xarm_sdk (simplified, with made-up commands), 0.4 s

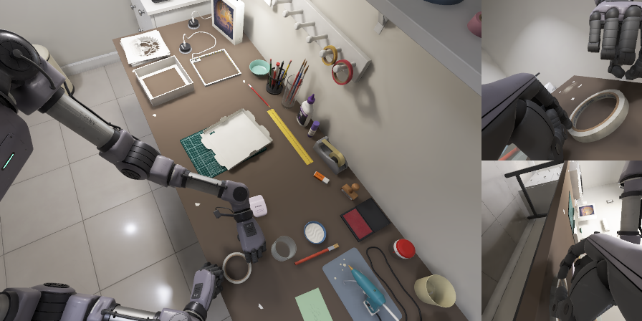R 519 -52 19, 57 39 -72, -41 90 16, 3, tips 15 34 108, 22 59 109, 5 44 74, -11 40 66, -27 37 60. L 606 16 20, 25 -48 -84, -40 74 -54, 0, tips 21 -44 80, 20 -48 124, 5 -44 74, -11 -40 66, -27 -37 60. Base. Camera 550 -97 914, -3 47 -88, 98 17 5
right.set_servo_cartesian([519.5, -51.7, 19.1, 167.1, 42.5, -164.2])
right.set_gripper_position(23)
right.move_thumb(15.5, 33.9, 108.0)
right.move_index(22.0, 59.5, 109.4)
right.move_middle(5.0, 43.7, 74.4)
right.move_ring(-11.3, 40.1, 66.1)
right.move_little(-27.0, 37.2, 59.5)
left.set_servo_cartesian([606.2, 15.5, 19.9, -147.2, -0.1, -152.0])
left.set_gripper_position(0)
left.move_thumb(20.9, -43.9, 80.5)
left.move_index(20.5, -47.8, 124.5)
left.move_middle(5.0, -43.5, 74.5)
left.move_ring(-11.3, -40.1, 66.1)
left.move_little(-27.0, -37.3, 59.9)
base.move(0.0, 0.0, 0.0)

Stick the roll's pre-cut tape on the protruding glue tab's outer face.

right.set_servo_cartesian([519.7, -51.9, 19.1, 167.1, 42.5, -164.2])
right.set_gripper_position(22)
right.move_index(21.9, 59.2, 109.1)
right.move_middle(5.0, 43.9, 74.7)
right.move_ring(-11.4, 39.7, 65.8)
right.move_little(-27.2, 37.2, 59.6)
left.set_servo_cartesian([605.2, 16.1, 10.4, -147.4, -0.1, -151.9])
left.move_thumb(21.4, -44.5, 80.5)
left.move_index(20.5, -50.8, 125.5)
left.move_middle(5.0, -43.5, 74.4)
left.move_ring(-11.3, -40.2, 66.3)
left.move_little(-27.0, -37.7, 60.1)
base.move(0.0, -0.2, 0.0)
